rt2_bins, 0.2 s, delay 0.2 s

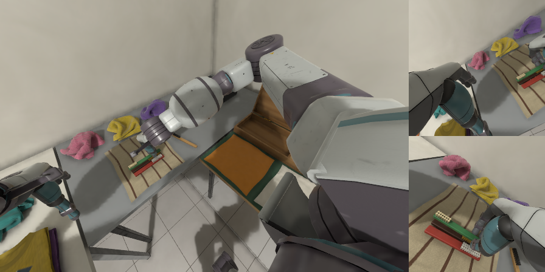R 646 -148 850, 0 0 -100, 100 0 0, 11, tips 21 42 154, 30 73 154, 5 73 154. L 561 128 1006, 1 0 -100, -100 0 -1, 119, tips 22 14 152, 30 -130 154, 6 -130 154. Base. Head -45 48. Camera 186 -55 1408, 47 -47 -74, -71 -71 0

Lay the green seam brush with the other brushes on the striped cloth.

0 128 128 125 128 128 128 255 128 128 128 128 128 128 128 128 128 128 128 128 128 128 128 0 128 128 128 128 128 128 128 128 128 128 128 128 128 128
